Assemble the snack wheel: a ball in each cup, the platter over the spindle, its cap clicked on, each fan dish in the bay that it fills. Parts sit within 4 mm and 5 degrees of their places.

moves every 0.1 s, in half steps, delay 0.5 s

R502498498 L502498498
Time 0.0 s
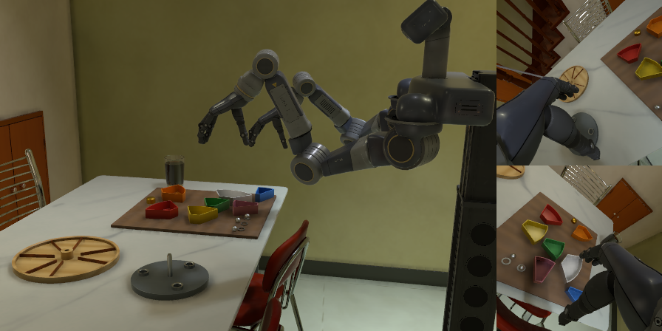C514 R517591697500600500403500526096t515488623i521606624m504606625r487607622l472604602e597585722 L485569608500600500596500473096t515512623i521394624m504394625r488393622l472396602e544584604

hold
Ri501500500r500489501l500498501 L502500496
Ri502500500m501500500r500458494l502476507 L502500496
Rm502500500r502436467l506446496
Rm502500500r503448447l507438468
Ri501500500r502476454l504461454
Rr501496475l502487462
Rr500500493l500501483
Rt500501500i500499500m500499500r500500496l501500495
R498502492t500509501i500488501m500491500l501500498
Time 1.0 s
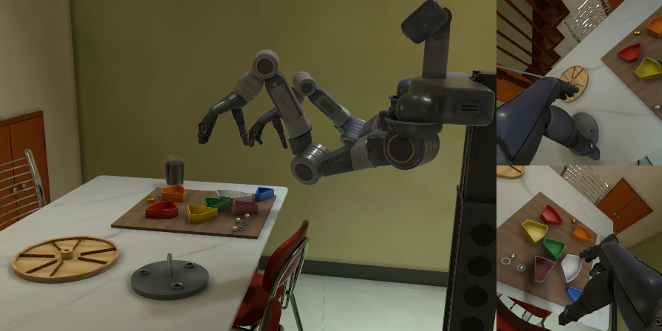C514 R517591697500600500404500526096t515488623i523605624m505606625r488551604l476565606e597585722 L485569607500600500596500473096t515512623i521394624m504394625r488393622l472396602e544584604

R494506486500496500500t500511501i500485501m500488500r500500499
R486516476500492500500t500515501i500487500m500488500l500500499
R475528462500488500500t500512500i500489500m500488500
R465540449502484500500t500513500i500488500m500488500
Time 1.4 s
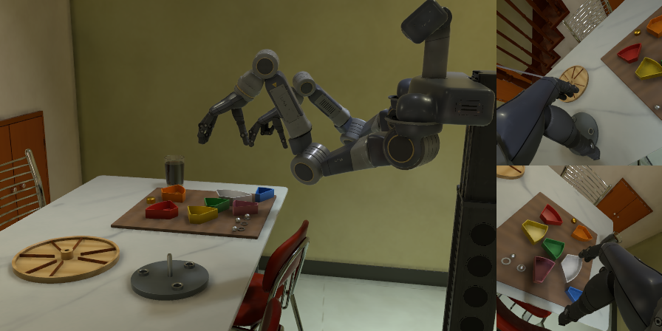C514 R517591697500600500404500526096t515488623i524605624m506606625r490540568l478539561e597585722 L485569607500600500596500473096t515512623i521394624m504394625r488393622l472396602e544584604

R457548437502480500500t500514500i500487500m500488500
R455554435500480502500t500513500i500488500m500488500e472520474
R459556441500482502500t500511500i500489500m500488500e478520476
R469556455500484502500t500509500i500495500m500488500e486522478
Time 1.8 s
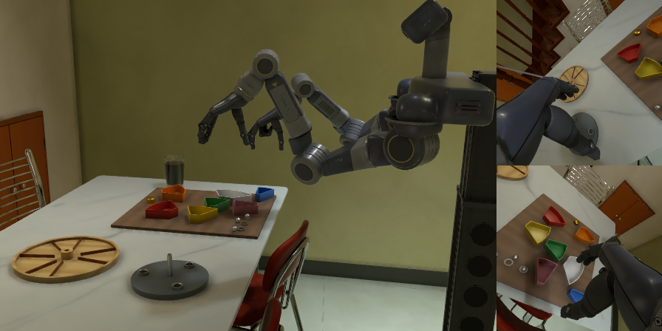C514 R515593694500600500402500522075t515501624i523590625m506594625r490540566l479539560e595587720 L485569607500600500596500473096t515512623i521394624m504394625r488393622l472396602e544584604

R479554466500488502500t500502500i500496500m500495500
R490554480t500502500m500496500
R498556492500498500500t500502500i500498500
R502556498t501511498i500494499m500494498r500501498l500500498
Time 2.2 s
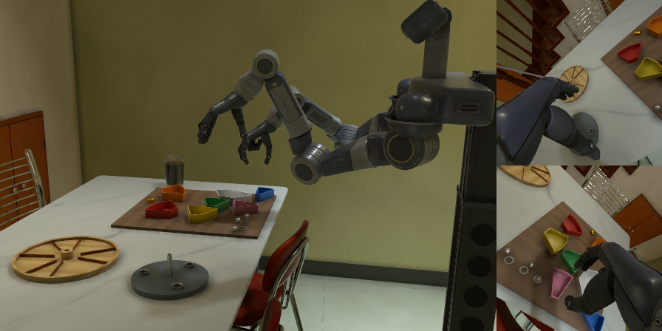C514 R505605681500600500400500508045t515517624i524575625m506579625r490540566l479539560e588592715 L485569607500600500596500473096t515512623i521394624m504394625r488393622l472396602e544584604

R502556500t500503499i500498499m500498499r500501500l501500500
R502554498t499500500i500501500m500501500
R502554498t499496501r500500501l500500501e516522494
R502548500
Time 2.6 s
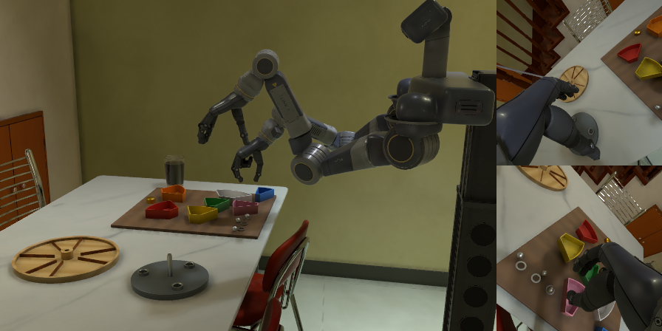C514 R500618675500600500400500500033t515522624i524570625m506570625r490540566l479539560e589598711 L485569607500600500596500473096t515512623i521394624m504394625r488393622l472396602e545584604

R502540500
R502528498
R502518498
R502508498
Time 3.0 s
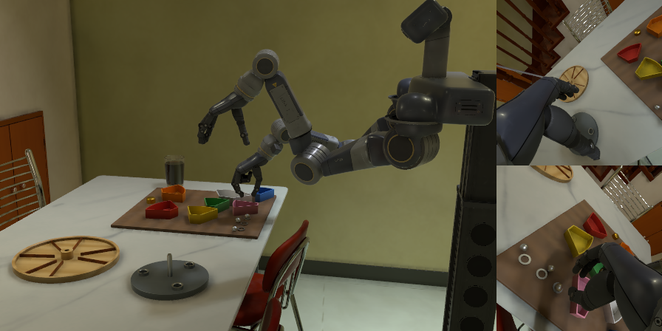C514 R500630675500600500400500500027t515526624i524568625m506568625r490541566l479539560e593604709 L485569607500600500596500473096t515512623i521394624m504394625r488393622l472396602e544584604

hold
hold
hold
hold
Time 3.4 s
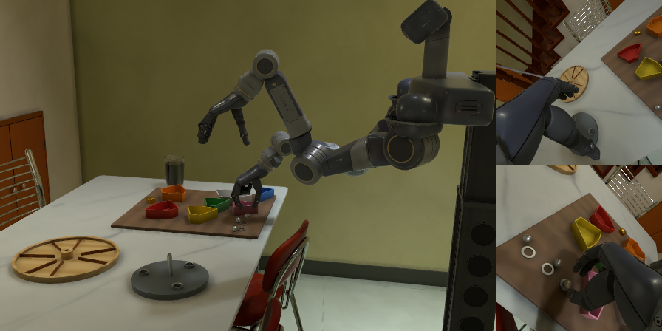C514 R500639675500600500400500500029t515525624i524569625m506569625r490541566l478539560e595607708 L485569607500600500596500473096t515512623i521394624m504394625r488393622l472396602e544584604

hold
R502496496
hold
hold
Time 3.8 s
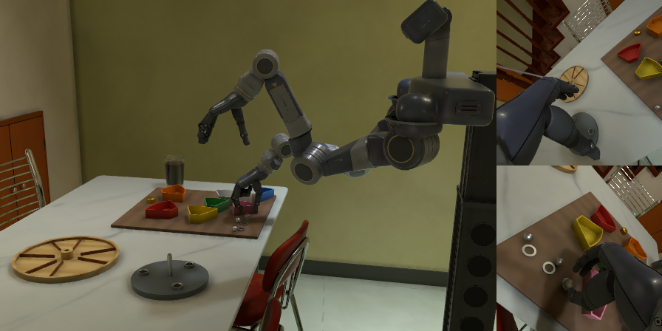C514 R500640675500600500400500500029t515525624i524569625m506569625r490541566l478539560e596608708 L485569607500600500596500473096t515512623i521394624m504394625r488393622l472396602e544584604

R502500498
R502504500
R502512500
R502522500
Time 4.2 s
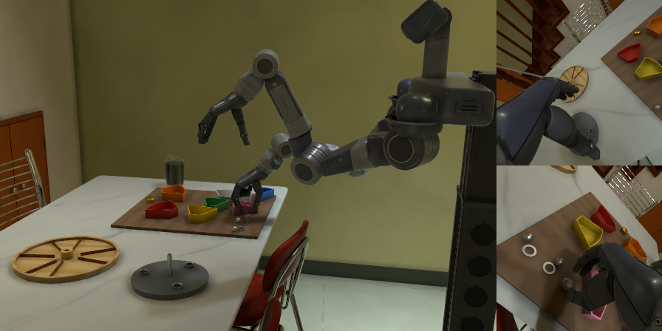C514 R500639675500600500400500500029t515525624i524569625m506569625r490541566l478539560e595608708 L485569607500600500596500473096t515512623i521394624m504394625r488393622l472396602e544584604

R502530500
R502524498
R502516498
hold
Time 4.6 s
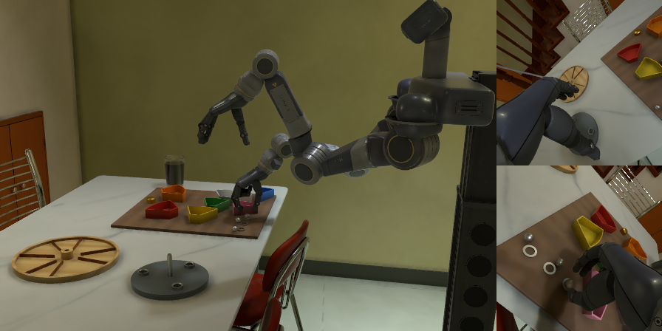C514 R500640675500600500400500500029t515525624i524569625m506569625r490541566l478539560e596608707 L485569607500600500596500473096t515512623i521394624m504394625r488393622l472396602e544584604

hold
hold
Rt500506500i500496500m500496500
hold
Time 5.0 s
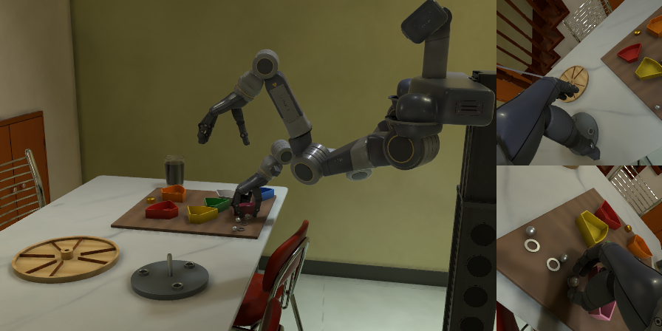C514 R501646675500600500400500500029t515525624i524569625m506569625r490541566l478539560e597611706 L485569607500600500596500473096t515512623i521394624m504394625r488393622l472396602e544584604

Ri500495500m500495500
Rt500504500i500495500m500495500
Rt500504500i500496500m500496500
Rt500504500i500495500m500495500
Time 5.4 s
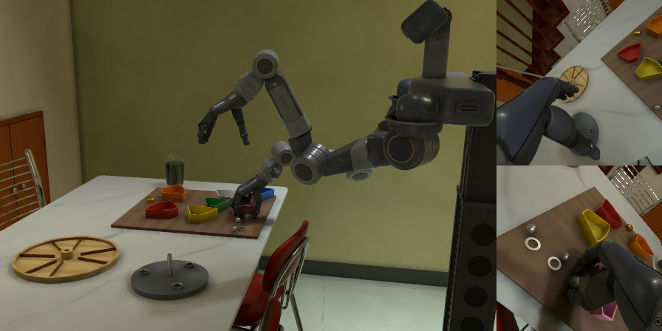C514 R501646675500600500400500500029t515525624i524569625m506569625r490541566l478539560e598611706 L485569607500600500596500473096t515512623i521394624m504394625r488393622l472396602e544584604

Rt500504500i500495500m500495500
Rt500499500i500497500m501500500
R502500498t501505498i500499499m500498498
Rt501509497i499497499m500497498r500500497l501501498
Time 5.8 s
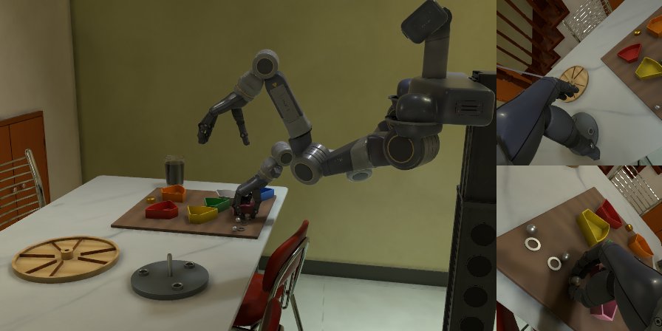C514 R501646675500600500400500500017t515531624i524563625m506563625r490541566l478539560e597611706 L485569607500600500596500473096t515512623i521394624m504394625r488393622l472396602e544584604

Rt501513496i499496498m500494498
Rt501511497i499495498m500494498r500500497l501501497
R502496498i499494498r500500497
R502492498r500500497l500500498
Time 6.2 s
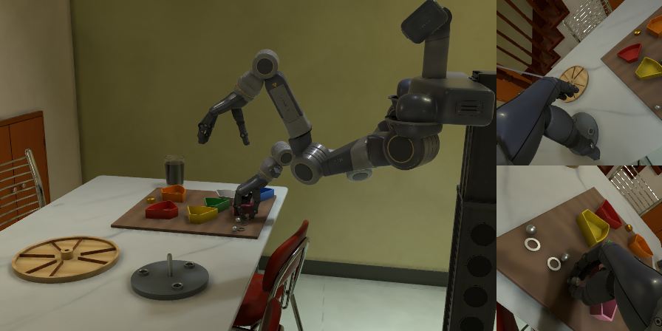C514 R500646675500600500400500500014t515532625i524560626m506561626r490541566l478539560e597611706 L485569607500600500596500473096t515512623i521394624m504394625r488393622l472396602e544584604

R502480498m499493497r500500497l500500498
R502468498r500500497l500500498e490482510
R502458500e486478514
R502450500m500495498r500501497l500501498e484478512
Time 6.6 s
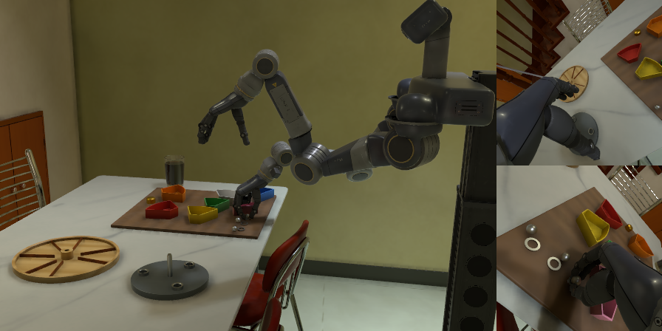C514 R500646675500600500400500500012t515535624i524561625m506562625r490541563l479540557e597611706 L485569607500600500596500473096t515512623i521394624m504394625r488393622l472396602e544584604

R500448498e482478510
R500454498e484478508
R502464498r500501498l500501498
R502476498
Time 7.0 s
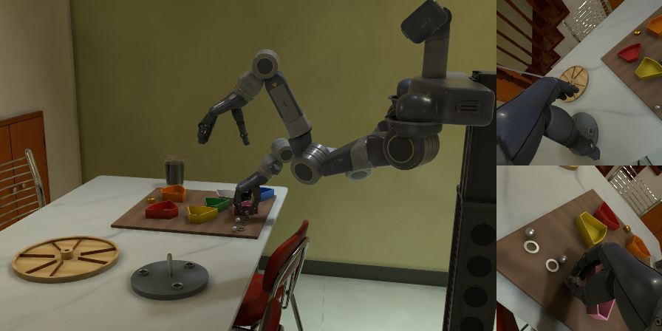C514 R501641675500600500400500500011t515534624i524560625m506561625r490541560l479540555e596608708 L485569607500600500596500473096t515512623i521394624m504394625r488393622l472396602e544584604

R502488498
hold
hold
hold
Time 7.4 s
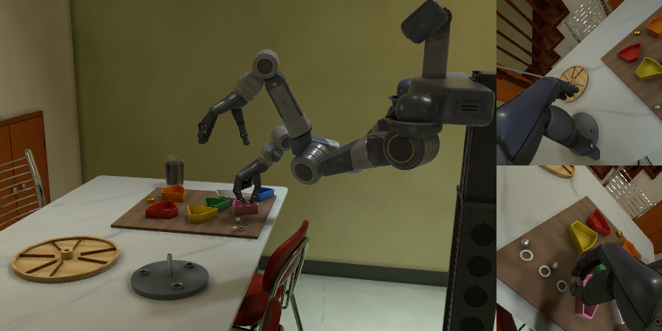C514 R500631675500600500400500500011t515534624i524560625m506561625r490541557l478541553e593603710 L485569607500600500596500473096t515512623i521394624m504394625r488393622l472396602e544584604

L512506492e510506508
L526516484e524512520
L546532473e543522529
L559548465500498500500e557530533
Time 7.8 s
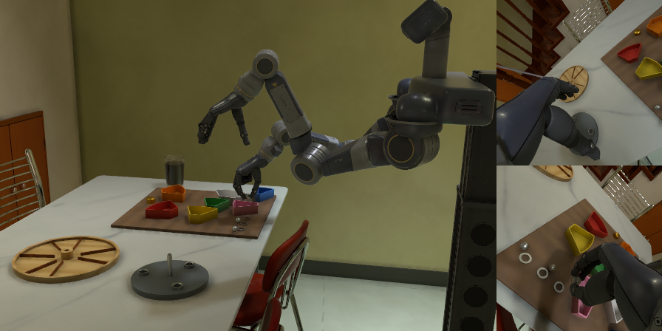C514 R501629675500600500400500500011t515534624i524560625m506561625r490542556l478542551e593603710 L485569607500600500596500473096t515512623i521394624m504394625r488393622l472396602e544584604

L557560465e567532535
L548566471e569530531
L530562481e558524521
L514552490e544518513
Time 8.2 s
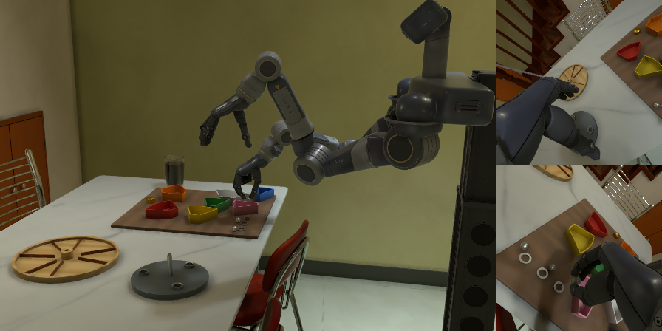C514 R500629675500600500400500500011t515534624i524560625m506561625r490542556l478542551e593603710 L488572605500600500596500473096t515512623i521394624m504394625r488393622l472396602e550587608

L504538494e530510509
L502522498e518504506
L502510498e508500502
hold
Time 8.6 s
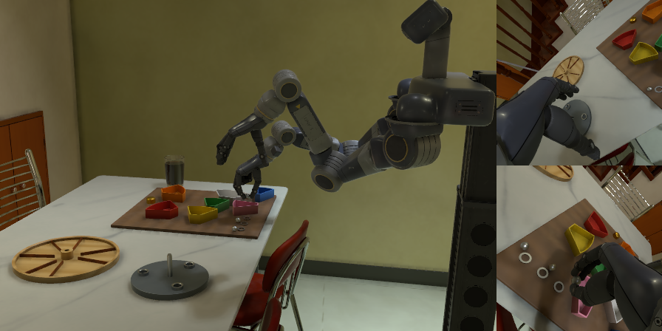C514 R501629675500600500400500500011t515534624i524560625m506561625r490542556l478542551e592603710 L499585599499600500597501474096t515512623i521394624m504394625r488393622l472396602e565594615

hold
hold
hold
hold
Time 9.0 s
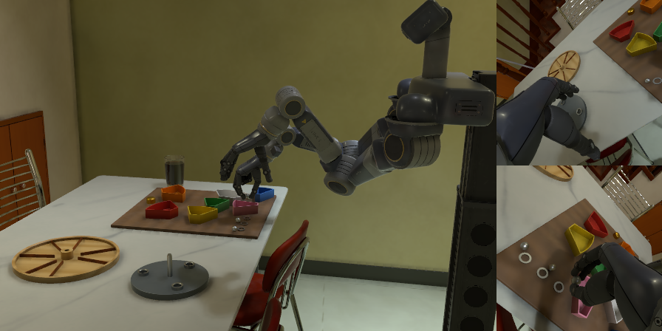C514 R500629675500600500400500500011t515534624i524560625m506561625r490542556l478542551e592603710 L500592598500600500597500474096t515512623i521394624m504394625r488393622l472396602e570595616

L504498498
hold
hold
hold
